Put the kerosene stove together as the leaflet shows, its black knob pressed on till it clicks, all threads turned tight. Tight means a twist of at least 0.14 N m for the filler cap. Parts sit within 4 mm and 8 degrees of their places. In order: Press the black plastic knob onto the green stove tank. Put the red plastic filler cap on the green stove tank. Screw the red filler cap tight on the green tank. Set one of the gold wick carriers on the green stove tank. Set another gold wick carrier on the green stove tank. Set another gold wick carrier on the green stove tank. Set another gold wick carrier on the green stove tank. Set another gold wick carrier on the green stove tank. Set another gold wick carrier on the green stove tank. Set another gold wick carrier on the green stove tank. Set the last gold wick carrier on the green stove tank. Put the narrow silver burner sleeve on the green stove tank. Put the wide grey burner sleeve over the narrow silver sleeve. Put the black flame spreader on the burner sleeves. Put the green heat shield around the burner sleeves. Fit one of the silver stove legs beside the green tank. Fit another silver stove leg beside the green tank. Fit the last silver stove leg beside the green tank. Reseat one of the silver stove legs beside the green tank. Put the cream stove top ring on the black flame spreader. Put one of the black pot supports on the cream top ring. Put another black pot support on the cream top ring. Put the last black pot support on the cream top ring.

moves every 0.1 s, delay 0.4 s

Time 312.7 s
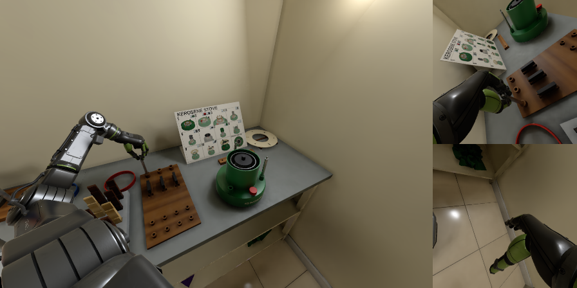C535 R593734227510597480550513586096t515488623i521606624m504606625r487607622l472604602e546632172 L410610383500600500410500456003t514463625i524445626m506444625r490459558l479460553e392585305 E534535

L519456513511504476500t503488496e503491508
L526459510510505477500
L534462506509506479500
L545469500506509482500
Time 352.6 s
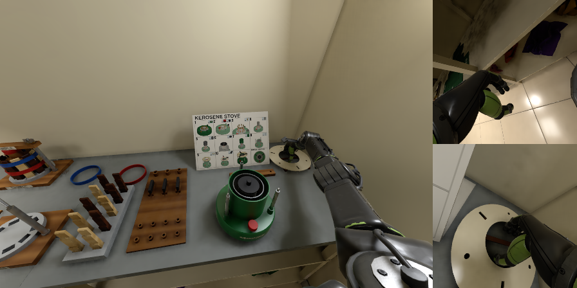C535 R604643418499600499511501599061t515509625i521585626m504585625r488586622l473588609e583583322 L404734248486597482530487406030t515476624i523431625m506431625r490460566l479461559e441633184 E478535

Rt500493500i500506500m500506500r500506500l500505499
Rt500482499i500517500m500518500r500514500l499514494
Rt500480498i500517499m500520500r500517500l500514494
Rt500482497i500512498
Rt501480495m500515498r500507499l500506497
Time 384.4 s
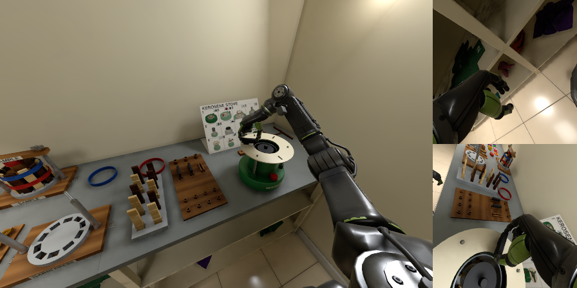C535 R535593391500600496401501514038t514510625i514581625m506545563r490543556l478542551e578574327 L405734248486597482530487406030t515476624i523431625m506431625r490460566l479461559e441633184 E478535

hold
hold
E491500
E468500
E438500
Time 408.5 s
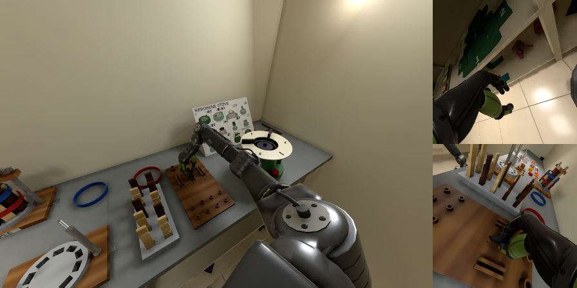C535 R465636382508599487417500444006t515536624i524558626m506558625r490540563l479539557e524591346 L406734208494597478567487426030t515476624i523431625m506431625r490460566l479461559e465633165 E454535

R501496499r500501497l500500498
R501487499
R501476500500501501500
R504469506501506502500r499501499l500501499
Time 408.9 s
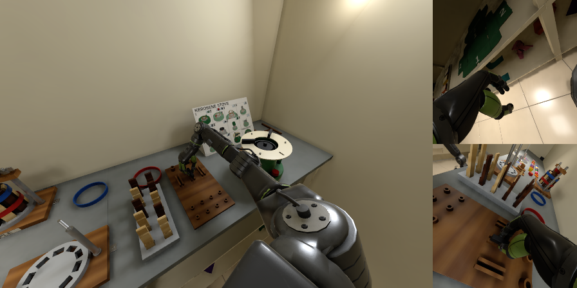C535 R465636382508599487417500444006t515536624i524557625m507558625r490540560l479539554e524591346 L406734208494597478567487426030t515476624i523431625m506431625r490460566l479461559e465633165 E454535

R508467513501512502500
R513464521500519504500
R516462527500525505500r500501499l500501499
R518461529501527505500e528489503
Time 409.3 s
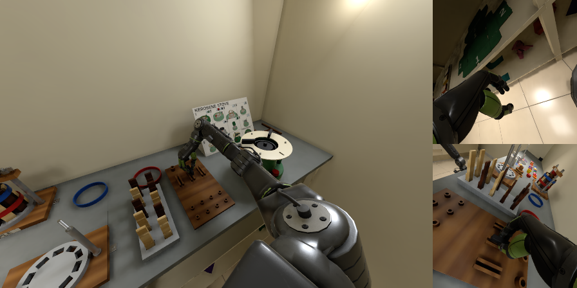C535 R466630382507599487416499446006t515536624i524557625m507558625r490541557l479540553e525590347 L406734208494597478567487426030t515476624i523431625m506431625r490460566l479461559e465633165 E454535

R517461529501528506500
R517460529501528506500
R517461529501527505500
R518462529501527505500
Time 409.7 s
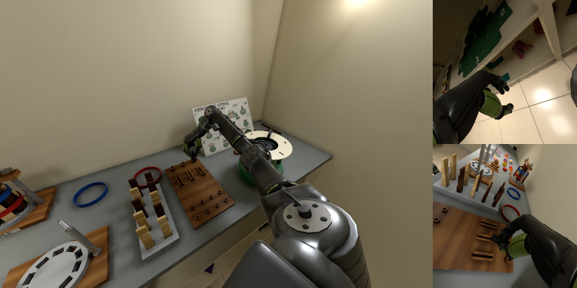C535 R471615393498599487404495474006t515536624i524557625m507558625r490542556l478541552e533586349 L406734208494597478567487426030t515476624i523431625m506431625r490460566l479461559e465633164 E454535

R518463527502528505500
R519465526502528505500
R520467526501528505500
R522470525501528504500
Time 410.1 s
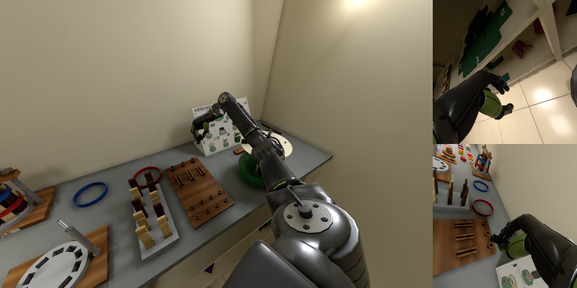C535 R478598407485599492402487516006t515536624i524557625m507558625r490542556l478541551e542581350 L406734208494597478567487426030t515476624i523431625m506431625r490460566l479461559e465633164 E454535

R523474523502527503500
R525477521502528503500
R527480520501528503500
R529483519501528502500
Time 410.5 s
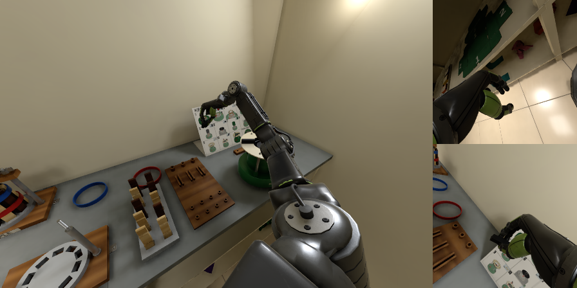C535 R485586418478597501416481551006t515536624i524557625m507558625r490542556l478541551e549577349 L406734208494597478567487426030t515476624i523431625m506431625r490460566l479461559e465633164 E454535

R530485518501528502500
R531489517501528501500
R533492516500528501500
R535495514500528500500t504525489r500501499
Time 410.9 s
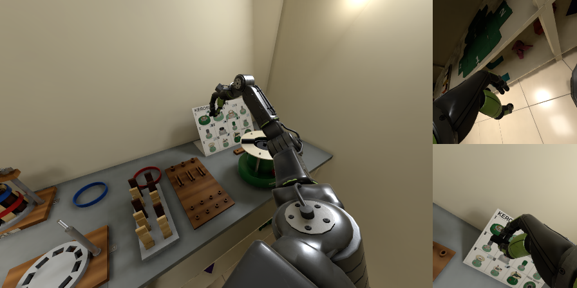C535 R498575430477596514449476583006t515536624i524557625m507558625r490542556l478541551e554574349 L406734208494597478567487426030t515476624i523431625m506431625r490460566l479461559e465633164 E454535

R537497513500529500500
R540499511499529500500
R543499509499528500500
R546499506498528500500
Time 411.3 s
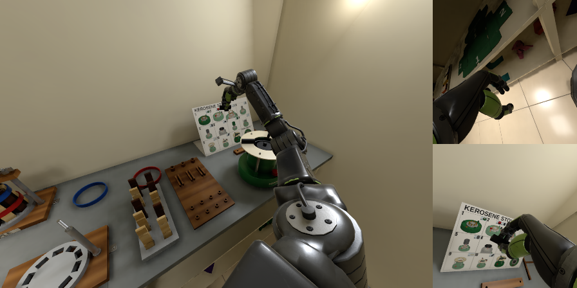C535 R512571438483596523489475596006t515536624i524557625m507558625r490542556l478541551e557572348 L406734208494597478567487426030t515476624i523431625m506431625r490460566l479461559e465633164 E454535

R550499504497528501500e500489501
R556500499496527503500
R564500493495526504500
R565500486493522504500
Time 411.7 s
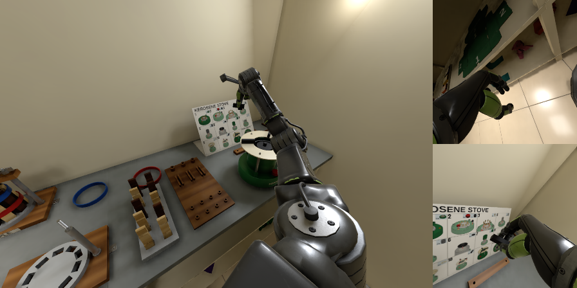C535 R531571444494596527531476592006t515536624i525557625m507558625r490543556l478541551e557570349 L406734208494597478567487426030t515476624i523431625m506431625r490460566l479461559e465633164 E454535

R565500481493519505500
R562500479494517506500
R556500480494515506500
R545500483495511504500
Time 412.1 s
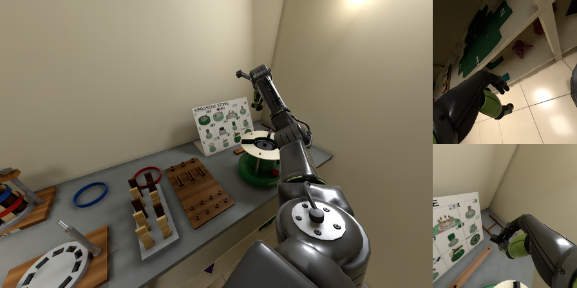C535 R557572443499598522565484574006t515536624i525557625m507558625r490543556l478541551e558566348 L406734208494597478567487426030t515476624i523431625m506431625r490460566l479461559e465633164 E454535

R532500488496508503500
R517499493
R504499497
hold
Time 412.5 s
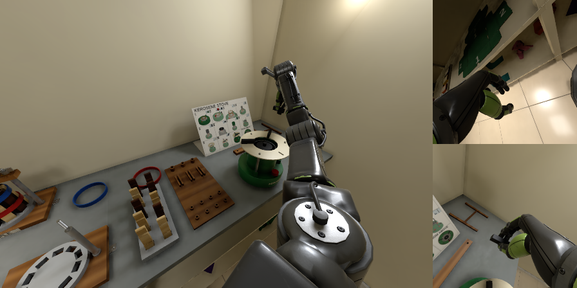C535 R583573434495599513582497557006t515536624i525557625m507558625r490543556l478541551e565562346 L405734208494597478567487426030t515476624i523431625m506431625r490460566l479461559e464633165 E454535

hold
hold
hold
R498498499500501500500
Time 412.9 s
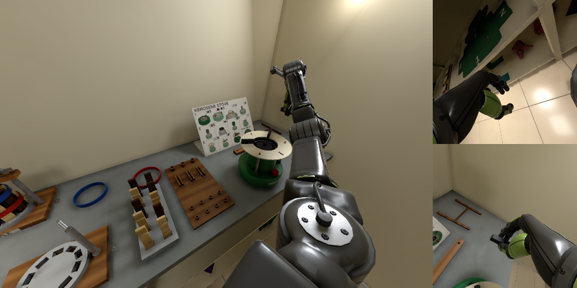C535 R589573432493599510585500552006t515536624i525557625m507558625r490543556l478541551e566560345 L405734208494597478567487426030t515476624i523431625m506431625r490460566l479461559e464633164 E454535

R497498499
hold
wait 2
B499503500
B495511500
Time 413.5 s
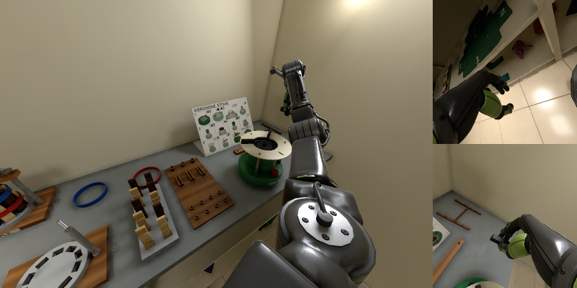C535 R589573432493599510586500552006t515536624i525557625m507558625r490543556l478541551e566560346 L405734208494597478567487426030t515476624i523431625m506431625r490460566l479461559e464633164 E454535

B490523500
B486535500
B482545500
B479552500
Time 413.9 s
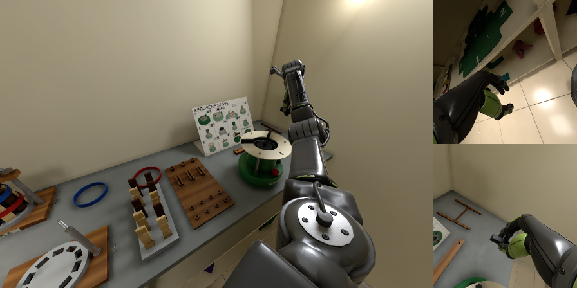C536 R589574432493599510586500552006t515536624i525557625m507558625r490543556l478541551e566559345 L405734208494597478567487426030t515476624i523431625m506431625r490460566l479461559e464633164 E454535

B477557500
B476558499
B477556499
B478553500
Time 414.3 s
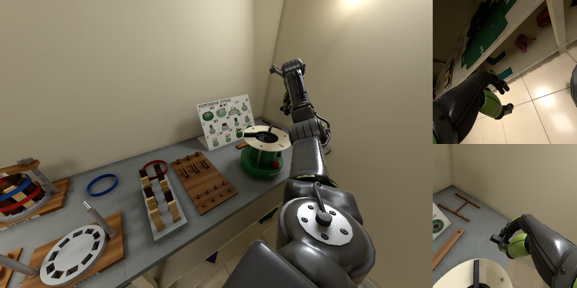C536 R588573431494599510586500552006t515536624i525557625m507558625r490543556l478541551e567560347 L405734207494597478567487426030t515476624i523431625m506431625r490460566l479461559e465633166 E454535

B481546500
B485538500
B489527500
B494514500
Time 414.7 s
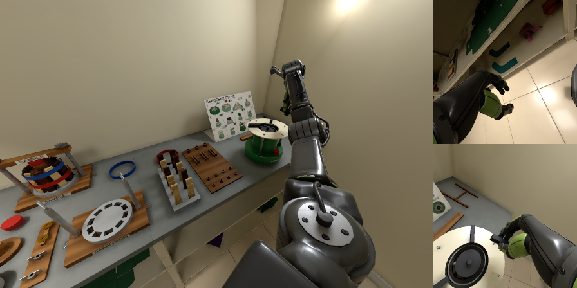C535 R589573432494599510586500552006t515536624i525557625m507558625r490543556l478541551e566560346 L406734208494597478567487426030t515476624i523431625m506431625r490460566l479461559e465633165 E454535

hold
hold
hold
hold
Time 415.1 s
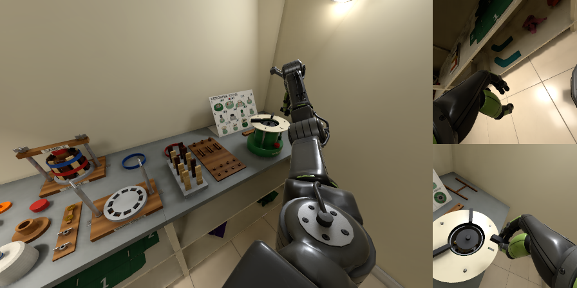C535 R589572433494599511586500552006t515536624i525557625m507558625r490543556l478541551e567560348 L406735210494598479567488426030t515476624i523431625m506431625r490460566l479461559e466633167 E454535

hold
hold
hold
hold
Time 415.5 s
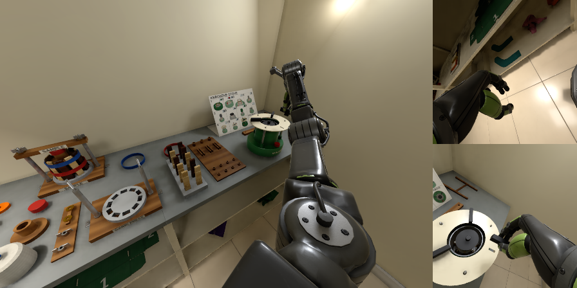C536 R589574432493599510586501552006t515536624i525557625m507558625r490543556l478541551e565559345 L405734208494597478567487426030t515476624i523431625m506431625r490460566l479461559e464633164 E454535

hold
Rt505525489i497487495m498487494
R500491498502502497500
R502478496504505491500
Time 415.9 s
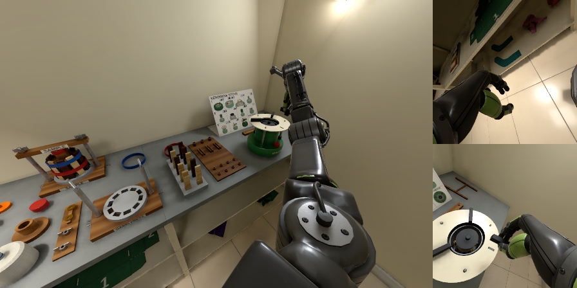C535 R589573432494599510586500552006t515536624i525557625m507558625r490543556l478541551e566560346 L405734208494597478567487426030t515476624i523431625m506431625r490460566l479461559e465633165 E454535

R504466493506508484500
R506457492508510480500m500489494
R511452490509512478500
R514449487508513477500
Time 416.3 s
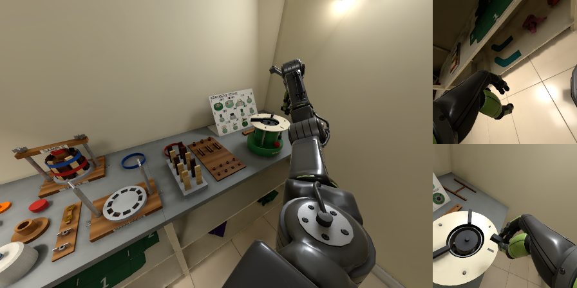C535 R589571432497599512587496550006t516536624i525558626m505557625r490543556l478541551e566560345 L405734208494597478567487426030t515476624i523431625m506431625r490460566l479461559e464633164 E454535

R517448482506513478500
R518448475504513481500
R516450470502514486500
R508457470499513492500t503525489
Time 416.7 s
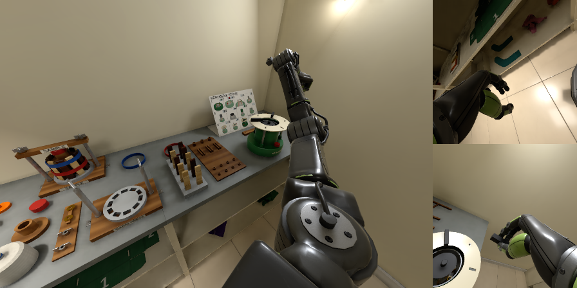C535 R595552429530593522587464533006t516536624i525558626m505557625r490543556l478541551e565558346 L405734208494597478567487426030t515476624i523431625m506431625r490460566l479461559e465633164 E454535

R499467474497512498500
R489480484495510503500
R483494495495508506500
R482510507497504508500
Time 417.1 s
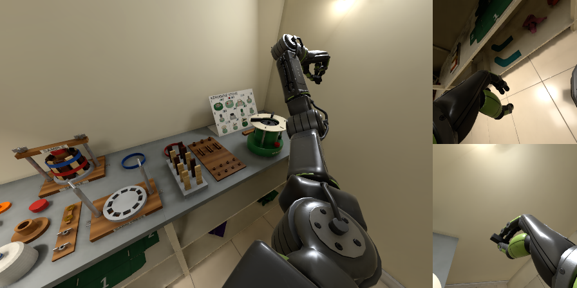C535 R603530418555582517581443514006t516536624i525558626m505557625r490543556l478541551e563554347 L405734208494597478567487426030t515476624i523431625m506431625r490460566l479461559e464633164 E454535

R485526516498499511500
R489540522499495513500t502525489i496486494
R492549523500491514500
R494555522501487515500
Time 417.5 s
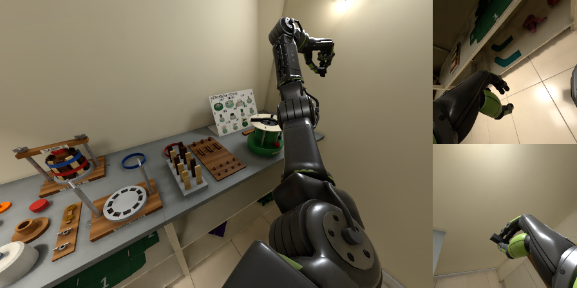C535 R599524413552585505585448506006t516536624i525558626m505557625r490543556l478541551e554544349 L406734208494597478567487426030t515476624i523431625m506431625r490460566l479461559e465633165 E454535

R496558520501484517500e525534498
R498558516500483517500
R498555511500483516500
R498549507500484515500
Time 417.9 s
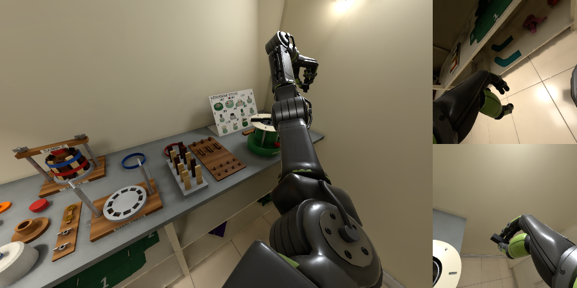C535 R594543423534594507593466515006t515536624i523558626m505557625r490543556l478541551e550545350 L406734208494597478567487426030t515476624i523431625m506431625r490460566l479461559e465633165 E454535

R498541505499486512500
R498534503499489509500t501524489i498485494
R498529501499493506500
R498523500500497503500
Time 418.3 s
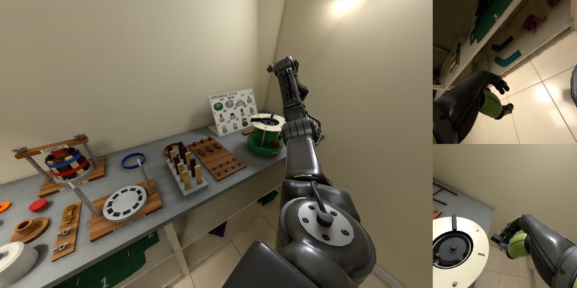C535 R592567429511599512592486536006t515536624i523558626m505557625r490543556l478541551e561560347 L405734208494597478567487426030t515476624i523431625m506431625r490460566l479461559e465633164 E454535

R498516499
R499508498
R499502499500499500500
R499499499
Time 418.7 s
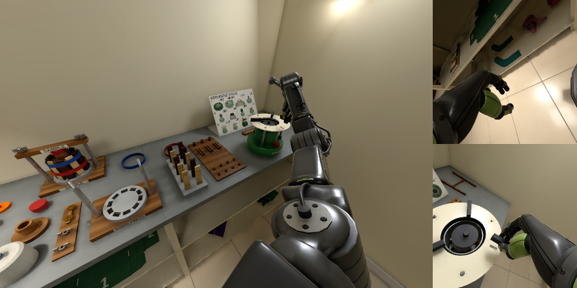C535 R590586431494599510586500551006t515536624i523558626m505557625r490543556l478541551e569567343 L405734208494597478567487426030t515476624i523431625m506431625r490460566l479461559e464633164 E454535

R499498499500500500500
hold
hold
R499499498
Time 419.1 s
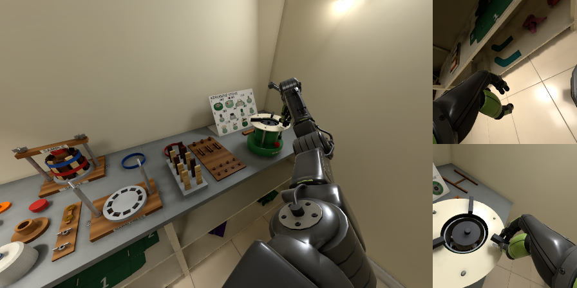C535 R590589432493599510586500552006t515536624i523558626m505557625r490543556l478541551e572569342 L405734208494597478567487426030t515476624i523431625m506431625r490460566l479461559e464633164 E454535

hold
hold
hold
R496500502502498499500
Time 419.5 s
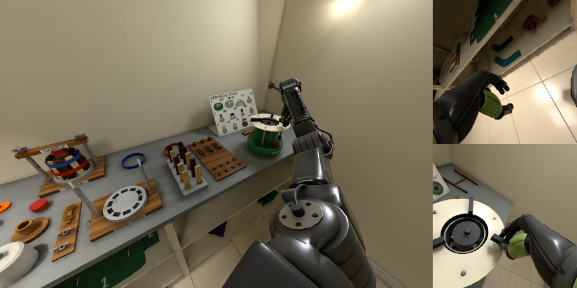C535 R590589432493599510586500551006t515536624i523558626m505557625r490543556l478541551e571569342 L405734208494597478567487426030t515476624i523431625m506431625r490460566l479461559e464633164 E454535

R492502505503496498500
R493501503
R496499501501498500500t501524490m501489495
R499498499501499500500e504498498
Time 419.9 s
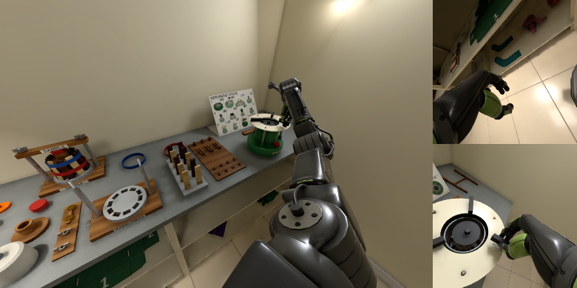C535 R590589431493599510586500551006t515536624i523558626m505557625r490543556l478541551e572569342 L405734208494597478567487426030t515476624i523431625m506431625r490460566l479461559e464633164 E454535

Re503498499
hold
R499499499
hold
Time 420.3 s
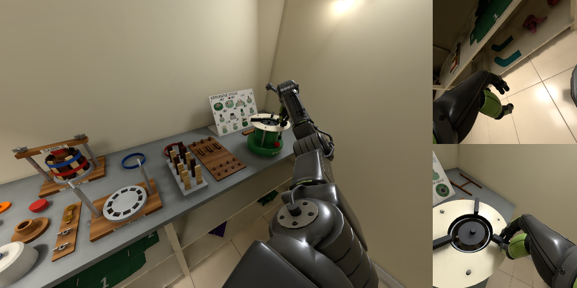C535 R588591433494599513583498555006t515536624i523558626m506558625r490543556l478541551e572571341 L405734208494597478567487426030t515476624i523431625m506431625r490460566l479461559e465633164 E454535

hold
hold
hold
hold
R499499498504499502500
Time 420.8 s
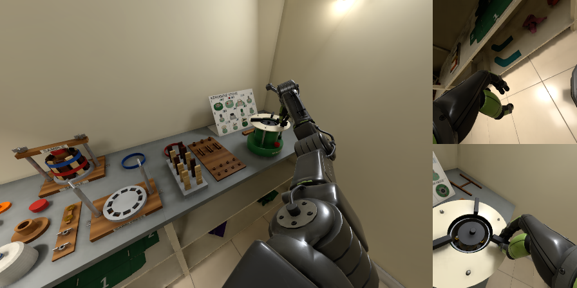C535 R588591433494599513583497555006t514536624i523557625m507558625r490543556l478541551e573570341 L405734208494597478567487426030t515476624i523431625m506431625r490460566l479461559e464633164 E454535

R499499497507499504500
R499499497508499504500i498487495m498488494e512512489
R500499497508499504500
R501502497507499504500
R501502498505499503500
R500506498503500501500
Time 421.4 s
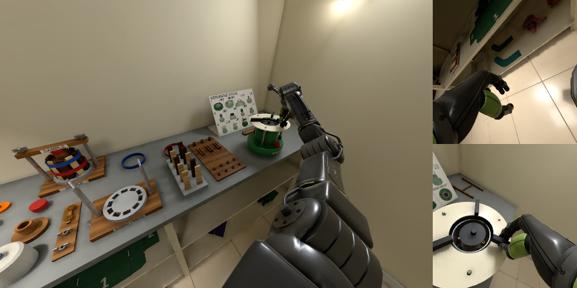C535 R588591433491598520583497556006t514536624i523557625m507558625r490543555l478541551e577571338 L405734208494597478567487426030t515476624i523431625m506431625r490460566l479461559e464633164 E454535

R499509498501500500500
R498509499
R499509500
hold
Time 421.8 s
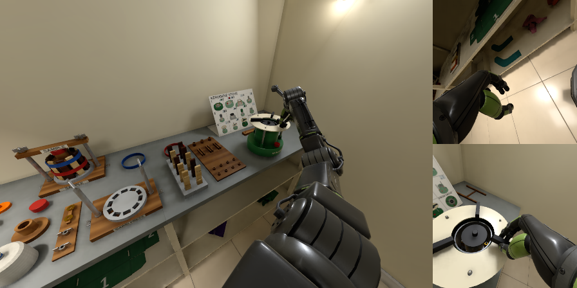C535 R589592433486595528582496556006t514536624i523557626m505558625r490543555l478541551e578579335 L405734208494597478567487426030t515476624i523431625m506431625r490460566l479461559e464633164 E454535

R498509501
hold
hold
R499504500e501499499
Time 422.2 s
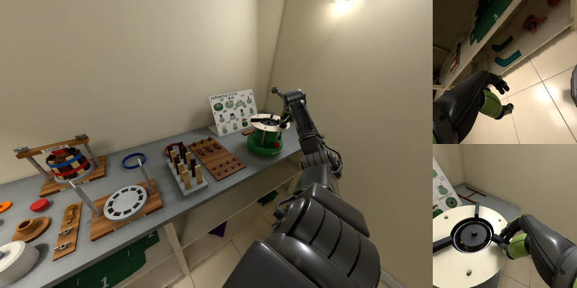C535 R589593433486594530582494556006t514537624i523558626m505558625r490543556l478541551e579581335 L406734209494597478567488426030t515476624i523431625m506431625r490460566l479461559e465633165 E454535

R499499500499500500500e502497499
R499495500e502496499
R499491499500500500500e501496500
R499489498e500496501
R499491497501500499500e501497501
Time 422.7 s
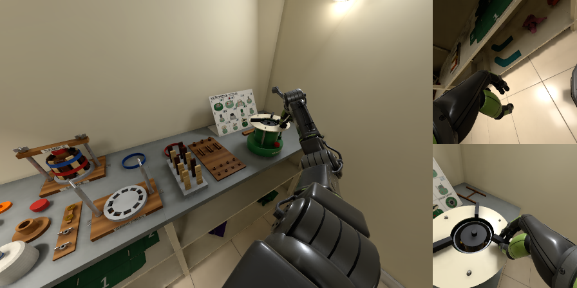C535 R590593433486594530583495556006t514536624i523558626m505558625r490543555l478541551e579581335 L406734209494597478567487426030t515476624i523431625m506431625r490460566l479461559e465633165 E454535

hold
hold
hold
hold
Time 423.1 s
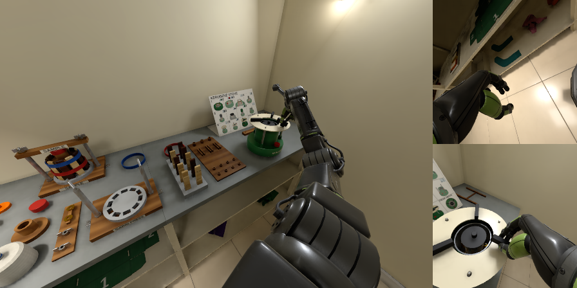C535 R589591432485594530583495556006t514536624i523557626m505558625r490543555l478541551e579579334 L405734208494597478567487426030t515476624i523431625m506431625r490460566l479461559e464633164 E454535

hold
hold
R497499501496501498500
R497501503492503496500
R499501502491504496500e495475510
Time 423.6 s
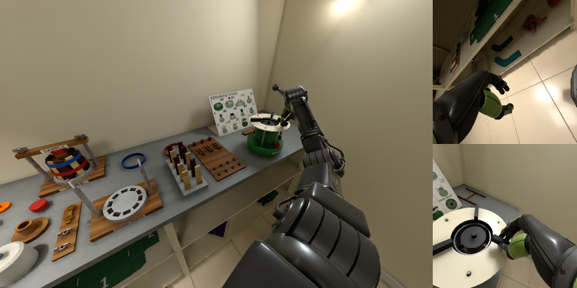C535 R589590432486594530583494556006t514536624i523557626m505558625r490543555l478541551e579579334 L405734208494597478567487426030t515476624i523431625m506431625r490460566l479461559e464633164 E454535

R500502501492504497500
R500502501493503497500t503523490i498486494m501487493
R499503501494502497500
R498506500496501498500
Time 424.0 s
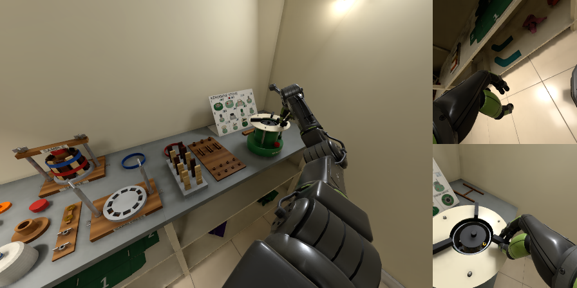C535 R589591433490596525583495555006t514536624i523557626m505558625r490543555l478541551e579574336 L405734208494597478567487426030t515476624i523431625m506431625r490460566l479461559e464633165 E454535

R498509499
R498511499
R499511500499500500500i497489496
hold
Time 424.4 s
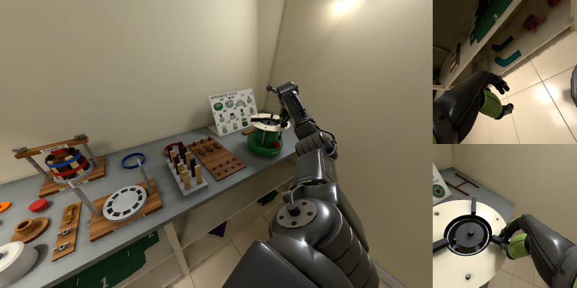C535 R589592434495599514586497551006t514536624i524557625m507558625r490543555l478541551e574570341 L405734208494597478567487426030t515476624i523431625m506431625r490460566l479461559e465633164 E454535

R498509502t504525490m498489495
hold
hold
R498503501
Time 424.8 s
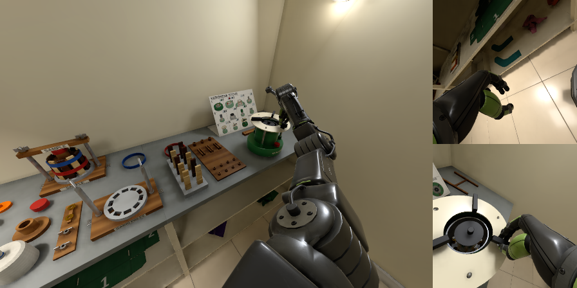C535 R590594434496599514586496551006t514535624i524555625m508557624r490543556l478541551e574570342 L406734209494597478567488426030t515476624i523431625m506431625r490460566l479461559e465633166 E454535

R499498500
R500495500500500500500
R500491499
R499490498
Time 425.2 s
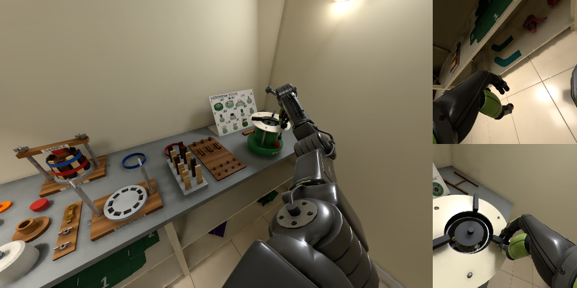C535 R590593434496599514586496551006t514535624i523556625m507557624r490543555l478541551e573570342 L406734209494597478567487426030t515476624i523431625m506431625r490460566l479461559e465633165 E454535

R498492497
hold
hold
hold
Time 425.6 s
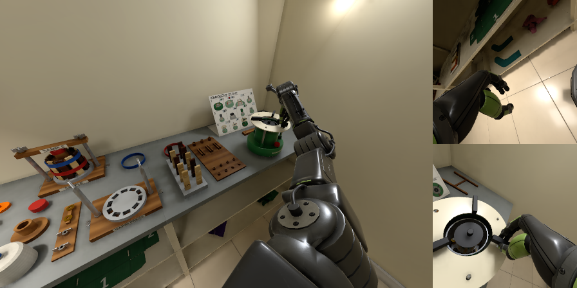C535 R589591433496599513586497551006t514535624i523556625m507557624r490543555l478541551e573570341 L405734208494597478567487426030t515476624i523431625m506431625r490460566l479461559e465633164 E454535

hold
R499498499
hold
hold
hold
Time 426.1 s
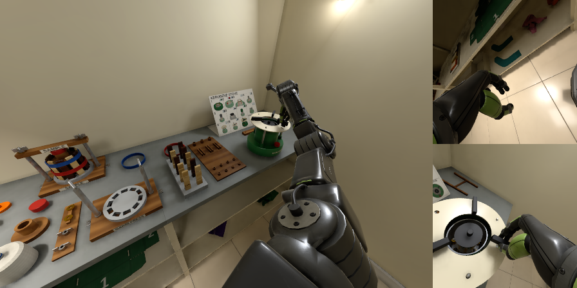C535 R589591433496599513586497551006t514535624i523556625m507557624r490543555l478541551e573569341 L405734208494597478567487426030t515476624i523431625m506431625r490460566l479461559e465633164 E454535

R500499499499501502500t504525490i498488495
R499501499498503505500
R498502498498503505500
R498504498498502503500
R499507499
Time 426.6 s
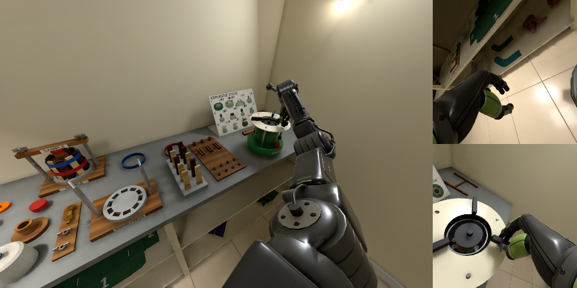C535 R589590433496599513586497551006t514535624i523556625m507557624r490543555l478541551e573569341 L405734208494597478567487426030t515476624i523431625m506431625r490460566l479461559e465633164 E454535

R499509499
R499507499
R499508500
hold
